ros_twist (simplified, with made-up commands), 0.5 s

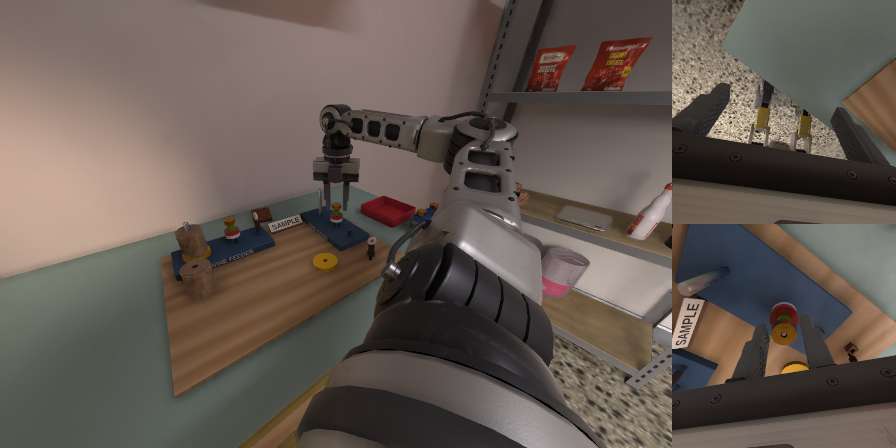R 313 -579 94, 0 0 -100, -95 -32 0, 35. L 429 91 287, 0 0 -100, 0 -100 0, 110. Base. Head -65 30. Camera 79 -82 348, 37 -78 -50, -90 -43 0

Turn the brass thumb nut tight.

right_twist: {linear: {x: 0.000, y: 0.000, z: -0.001}, angular: {x: 0.00, y: 0.00, z: -1.73}}
right_gripper: {position: 0.014}
left_twist: {linear: {x: 0.000, y: 0.000, z: 0.000}, angular: {x: 0.00, y: 0.00, z: 0.00}}
left_gripper: {position: 0.110}
cmd_vel: {linear: {x: 0.000, y: 0.000}, angular: {z: 0.000}}
head: {pan: 0.00, tilt: 0.00}
